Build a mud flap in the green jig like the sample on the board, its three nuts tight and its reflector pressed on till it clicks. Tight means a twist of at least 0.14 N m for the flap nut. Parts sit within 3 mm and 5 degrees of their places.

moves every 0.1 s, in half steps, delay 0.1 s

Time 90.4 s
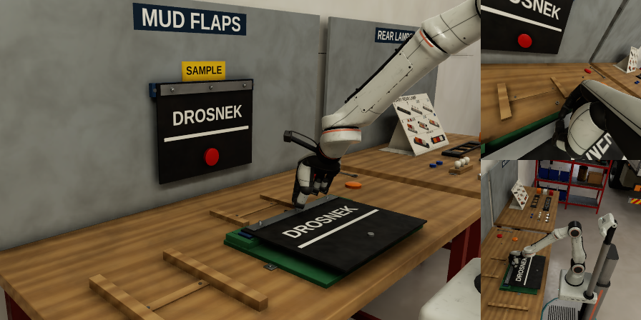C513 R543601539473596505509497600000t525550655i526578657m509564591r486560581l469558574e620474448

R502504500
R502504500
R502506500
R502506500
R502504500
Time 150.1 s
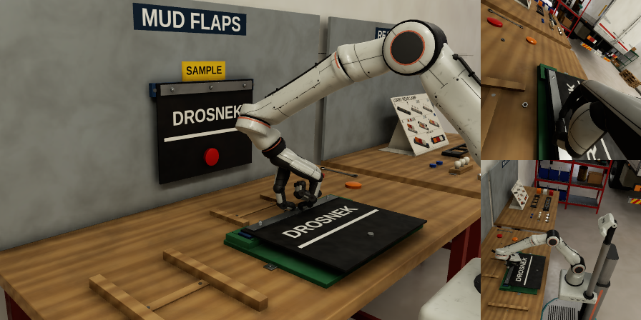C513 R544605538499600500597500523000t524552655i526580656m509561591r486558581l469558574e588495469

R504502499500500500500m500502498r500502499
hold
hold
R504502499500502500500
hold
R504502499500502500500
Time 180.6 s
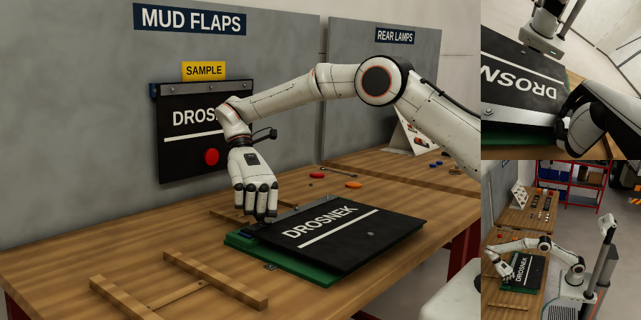C513 R516603511500600500537500407000t525552655i526580657m509564589r486561579l469560572e578511478

hold
hold
R502500500499482502500t500506497i501495497
R502500501499464502500t499500500i500499500
R502500500500446500500t500499500i500501500
R502500500502430500500t500498500i500502500
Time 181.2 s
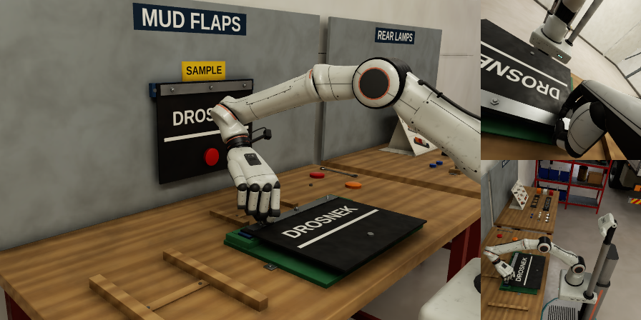C513 R516603511498600499553500415000t525552655i526580657m509564589r486561579l469560572e576512478

R502500500504410499500t501497500i500503500
R504500501503394497500t500498500
R506498499503390497500
R506498501503388497500r501500500l499500500
R504496501503386497500i500501500m500499506r500500504l499500503
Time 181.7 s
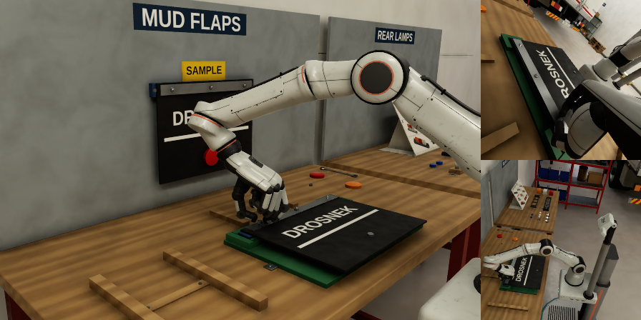C513 R517604511498600499599502489003t525549655i526583657m509564589r486561579l469560572e572509467

R502496501505386497500t500501500m500497510r500499506l501497507
R502496500506388499500m500498511r500495507l502495506
R504496499504388499500m500500509r500497508l502497506
R504496501504392499500r499501505l500501504
R502496501504394501500t499500500m499500503r499501505l500501504
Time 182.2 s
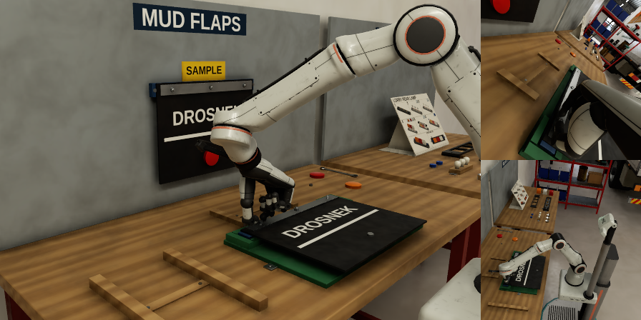C513 R517604512499600499560501580002t525550655i526584657m509561603r486557589l470555580e585490452

R502496500502398501500m499500502
R504496499502400501500
R504498499502408501500r500499501l501499501
R504498499502420501500
R504498501500428502500
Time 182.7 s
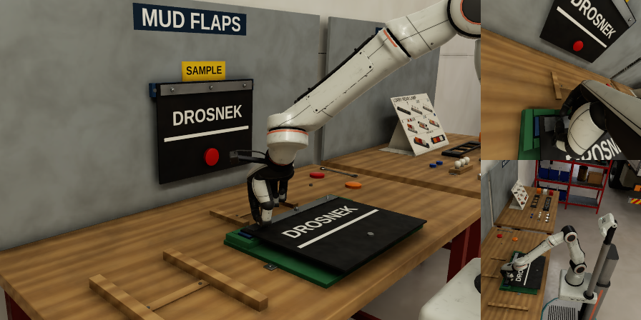C513 R517604512500600500473500596002t524549655i526584657m508561605r486558593l469556584e605478447

R502496501500442502500
R502496501501468504500
hold
hold
hold
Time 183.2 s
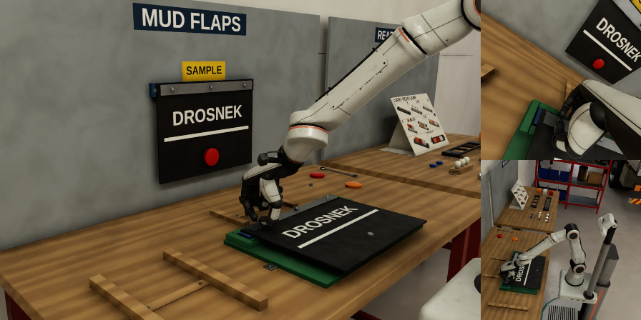C513 R517604512499600500443500582002t524549655i526584657m508562605r486557593l470555584e612476447

R502498501500504500500t500505500i500495500
R502498501500508500500i500494500
R502498500500512500500t500500499i500494499
R502500500500518500500t500499499i500494499
R502500500500522500500t501502498i501497498
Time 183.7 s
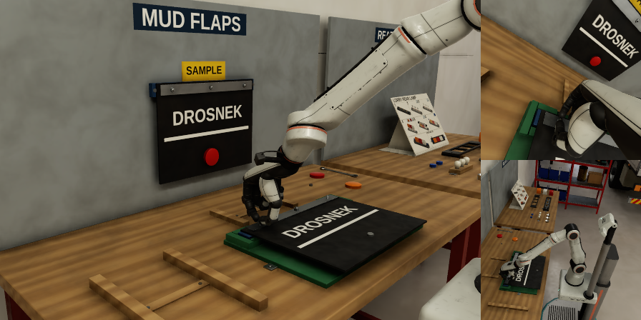C513 R517603512499600500449500586000t524551655i526580657m509561605r486557593l470555584e611476447

R502498500500528500500t501505499i501496498m500501498r500500498l500500498
R501500498500540500500m500500496r500500496l501501497
R501500498500552500500t501505498m500500496r500500496l501501497
R502500500500570500500t501506498i501495497m500500496r500500496l501501497
R502500500498588499500i501494497m500500496r500501496l500501497
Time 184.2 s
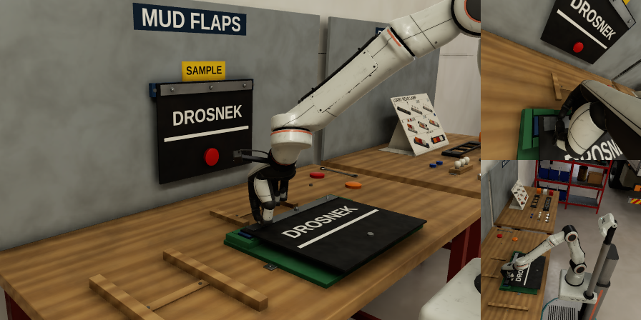C513 R517603512498600500485500599000t524551655i526579657m509562601r486557590l470556581e606478446

R501500498498598499500t501507497i501493496m500500496l500501497
R501500498498600499500t501508496m500500496r500501497l500501497
R500500498498602499500
R500500498498608499500t501509496i501492495m500501497r500501497l501501498
R500500498498612499500
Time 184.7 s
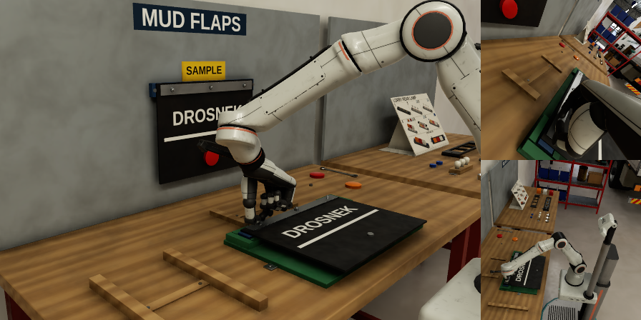C513 R517603512498600501570501571000t524551655i526579657m509562595r486558585l469558577e587488451

R500500498496610501500t502510496i502490495m500501497r500501497l500500498
R500500498496610501500
R500502498496612501500t502510495i502488494m500501497r499501497l500501498
R500502498496612501500
R500502500497612503500
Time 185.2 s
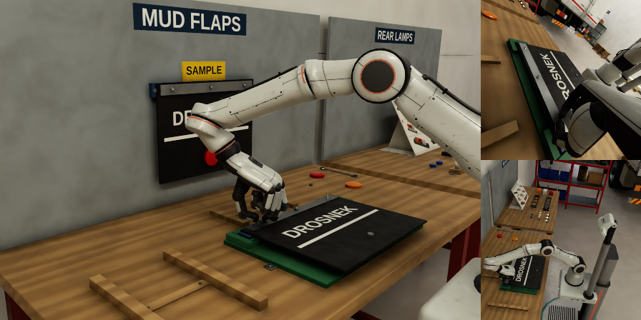C513 R517603511500600501597501475000t524552655i526580657m509564591r486560581l469559574e572508465

R498502500497608503500t501511495m500500499r500501499l500500499
R498502500497604503500
R498502500497586505500
R500502500497548505500
hold
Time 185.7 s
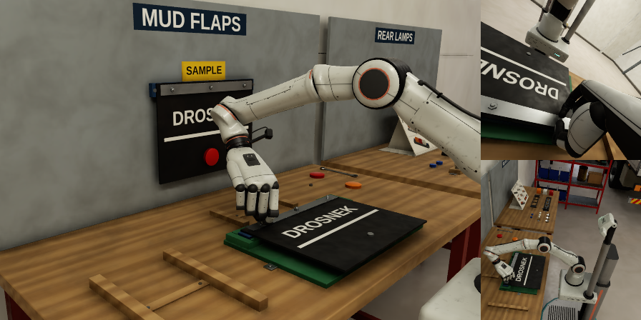C513 R516603511500600501540500409000t525552655i526580657m509564589r486561580l468559572e576512478

hold
R502498500500500500500
hold
hold
hold
hold
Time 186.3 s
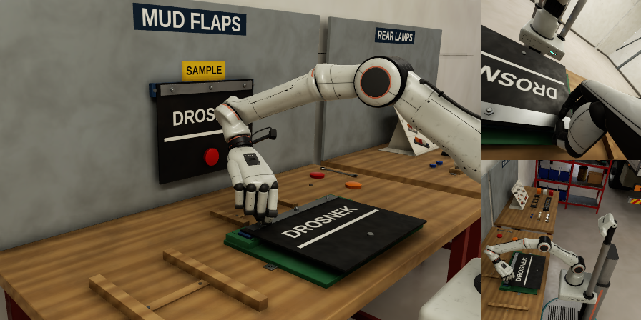C513 R516603511500600500538500408000t525552655i526580658m509564589r486561580l468559572e577511478

R502498500
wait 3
R502500500500484502500t500506497i501493496
R500502500500466502500t500501499i500499499
R500502498500446500500t500499500i500501500
R501502498500430500500t500498500i500502500
R504500499502410500500t500497500i500502500
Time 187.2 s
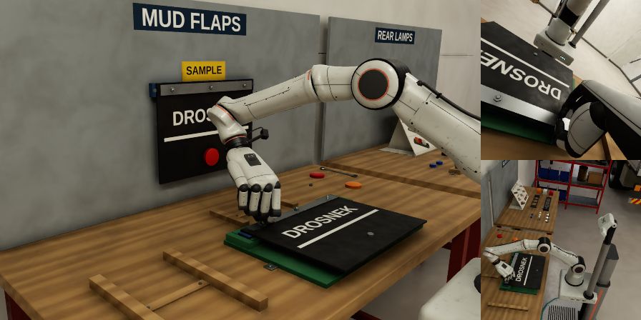C513 R516603511499600500559501419000t525552655i526580657m509564589r486561580l468559572e575513476

R504500499503396497500t500497500i500503500
R504498499503388497500t500499500
R504498499503388497500
R504496501503388497500m500499505r500498503l500499502
R504498501506388499500m500498510r500499505l500500505
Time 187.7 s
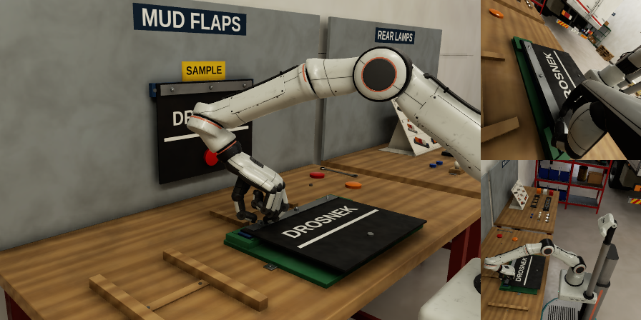C513 R517604511498600499600502500004t525549655i526584657m509564589r486561580l468559572e573505463

R504496501504388499500t500501500m500498511r500499505l501498505
R504496499504388499500i500500499m500500504r500498509l502497508
R502496500504392499500m500500503r500498507l502497505
R502498500504396501500m500500503r500499506l501498504
R502498500502400501500m500500503r500500503l500500503
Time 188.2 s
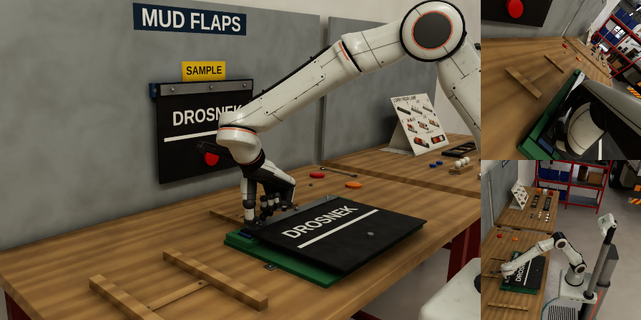C513 R517604512500600499551501586002t525550655i526584657m509562600r486557590l470555582e589487450

R504498499502402501500m500500503
R502496500502408501500m500500503r500500501
R504496499501420504500l501500500
R502498500501428504500
R502498500500440502500
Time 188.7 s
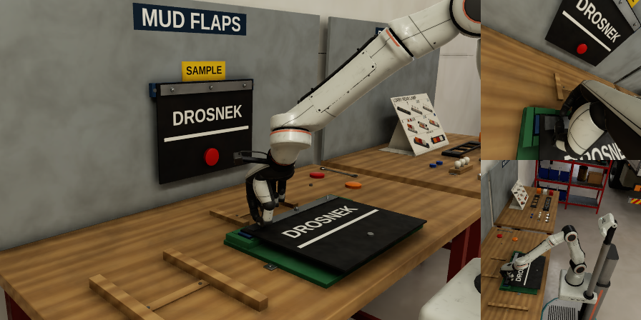C513 R517604512500600500467500595002t525550655i526584657m509561605r486557593l469555584e607477447

R502496501500468502500
R502496501
hold
R502498500500500502500
hold
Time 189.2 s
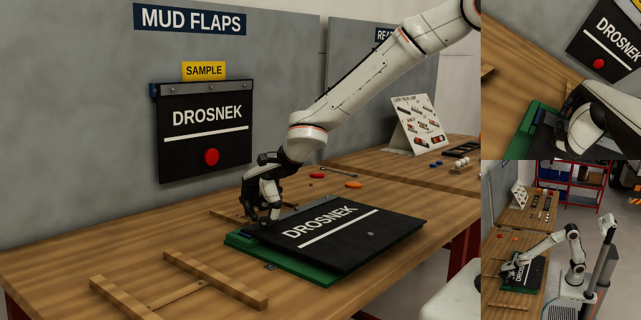C513 R517604512499600500443500582002t525550655i526584657m509561605r486557593l470555584e612476447

hold
R504500499500504500500t500504499i500496500
R502500500500508500500t500505499i500495500
R502498500500514500500t499500500i500495500
R502498500500518500500t500499500i501495500
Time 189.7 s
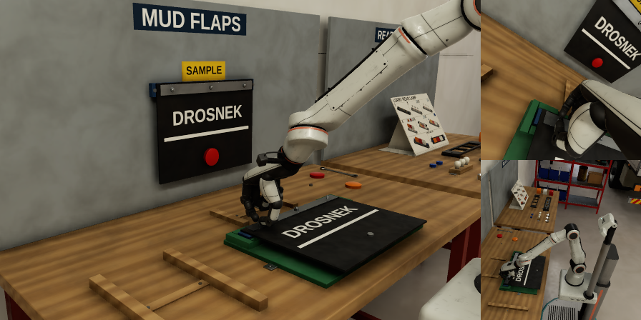C513 R517604512499600500445499584000t525551655i526581657m509561605r486557593l470555584e611476447

R502500500500522500500t500501499i500498499
R502500500500528500500t501504498i501497498m500501498r500500498l500500498
R502500500498538500500m500500496r500500496l500501497
R502500500498552500500t501505498i501495497m500500495r500500496l501501496
R501500498500572500500t501506498m500500495r500500496l501501496
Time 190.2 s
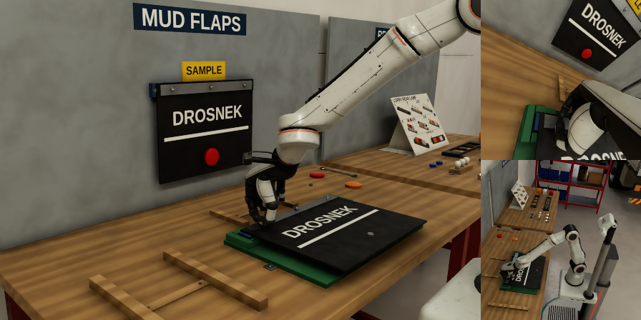C513 R517604512499600500467500595000t524551654i526580657m509562603r486557591l470556582e608477446

R501500498500588498500i501494497m500500496r500501496l501501497
R501498498498596499500t501507498m500500496l500501497
R501500498498600499500t501507497i501493496m500501496r500501497l500501497
R501500498498604499500
R501500498498606499500t501509496i501491495m500501497r499501497l500501498
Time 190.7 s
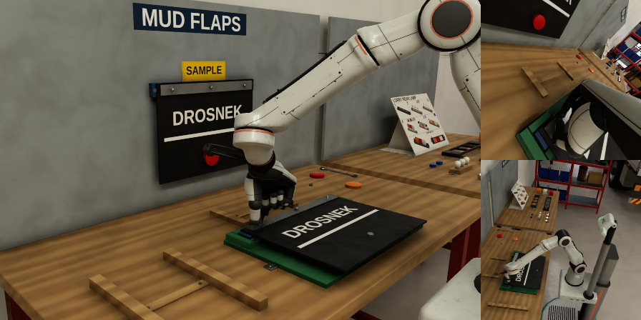C513 R517604512498600500546500589000t524552655i526580657m509562596r486558586l470558577e591486449

R501500498496608499500
R501500498496612501500t501510496i502490495m500500497r500501497l500501498
R500500498496612501500
R500500498496612501500t501511495i502489494m500501498r500502498l500500498
R500502498496612501500
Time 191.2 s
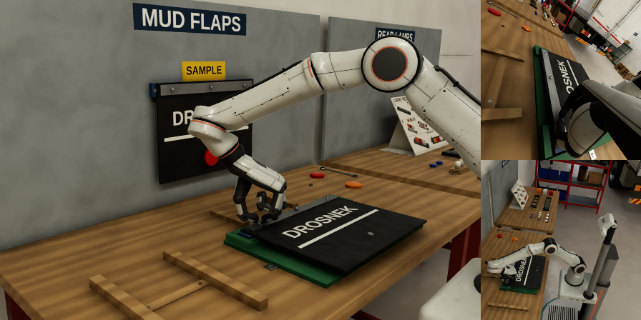C513 R517603511499600501600501506000t525552655i526580657m509563591r486559582l469559574e573504462

R500502498497610503500m500501498r499502498l500500499
R498502499497608503500
R498502499497600503500
R498502500497586503500
R498500500497550505500
